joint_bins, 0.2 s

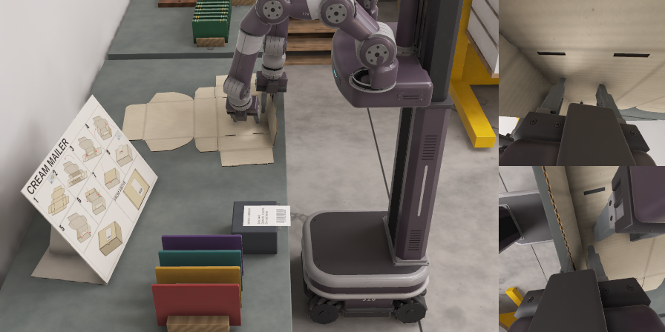R joints -36 50 -4 126 -46 4 -12, 352 9 36, 10 1 -99, 99 8 10, 24. L joints -3 45 30 89 64 40 26, 422 39 21, -9 -57 -82, 99 -15 0, 60. Torso joints 711. Base. Camera 357 1808 1103, 3 -81 -58, -100 -1 -3

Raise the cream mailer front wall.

130 134 119 128 194 134 60 65 128 128 128 128 128 128 128 165 128 128 128 128
